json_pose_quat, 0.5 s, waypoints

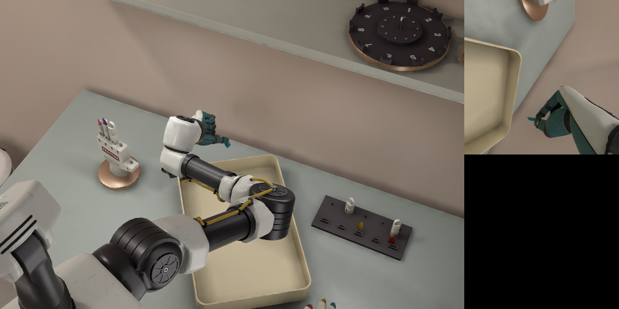R 327 -662 977, -35 -74 -58, 91 -14 -38, 0, tips 15 39 124, 17 50 125, 6 45 65, -10 41 58, -22 41 52. Base. Camera -495 101 2290, 45 -44 -78, -71 -71 -1
{"arm": {"position": [0.327, -0.662, 0.977], "rotation": [0.145, 0.617, 0.638, -0.437], "gripper": 0.000, "thumb": [0.015, 0.039, 0.124], "index": [0.017, 0.050, 0.125], "middle": [0.006, 0.045, 0.065], "ring": [-0.010, 0.041, 0.058], "little": [-0.022, 0.041, 0.052]}, "base": [0.000, 0.000, 0.000]}

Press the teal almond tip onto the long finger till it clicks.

{"arm": {"position": [0.419, -0.583, 1.008], "rotation": [0.204, 0.434, 0.810, -0.337], "thumb": [0.016, 0.047, 0.121], "index": [0.018, 0.044, 0.123], "little": [-0.021, 0.041, 0.052]}}
